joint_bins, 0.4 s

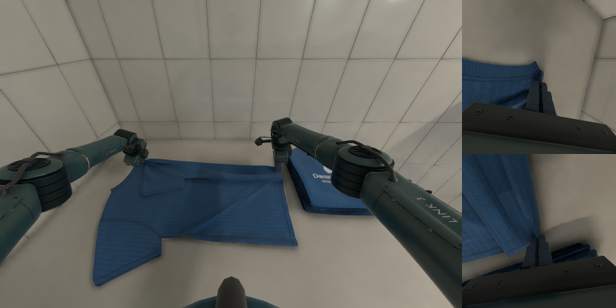R joints 82 7 -96 24 -95 75 -66, 670 -204 828, 12 -11 -99, 99 -8 13, 4. L joints 79 28 -99 29 -99 46 -83, 720 415 825, 49 21 -85, 87 -10 48, 3. Torso joints 358. Base. Head 0 36. Camera 116 0 1302, 81 0 -59, 0 -100 0

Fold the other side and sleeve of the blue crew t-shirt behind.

128 128 129 128 127 121 128 0 127 125 129 123 127 120 130 2 128 128 128 128 128 128
